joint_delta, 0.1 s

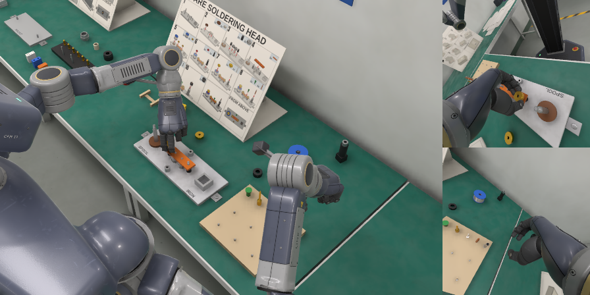R joints 76 75 -60 104 60 -91 31, 478 -395 192, 0 0 -100, 97 -26 0, 30, tips 15 24 124, 24 69 125, 6 69 125, -10 40 66, -22 39 59. L joints 6 82 -83 32 114 -103 -114, 540 54 58, -1 -1 -100, 79 62 -1, 18, tips 15 -29 124, 24 -63 124, 6 -62 125, -10 -43 56, -22 -41 51. Torso joints 506. Base. Camera -175 -587 1097, 56 37 -74, 54 -84 0

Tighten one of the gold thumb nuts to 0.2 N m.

R500500500500500500500501t499500500i500501500m500501500r500500500l500500500 L501501499504499501504486t500498499i499500500m500500500r500500500l501501501 B500500500
